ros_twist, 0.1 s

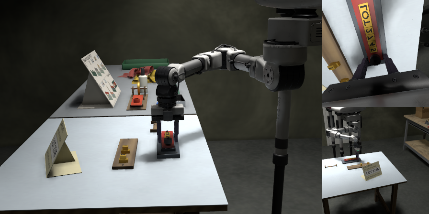R 571 -188 58, 0 0 -100, -95 30 0, 46. Base. Camera 1022 1054 506, -32 -92 -24, -94 33 -3

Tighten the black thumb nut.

twist: {linear: {x: -0.003, y: -0.001, z: 0.009}, angular: {x: 0.00, y: 0.00, z: 0.00}}
gripper: {position: 0.046}
cmd_vel: {linear: {x: 0.000, y: 0.000}, angular: {z: 0.00}}
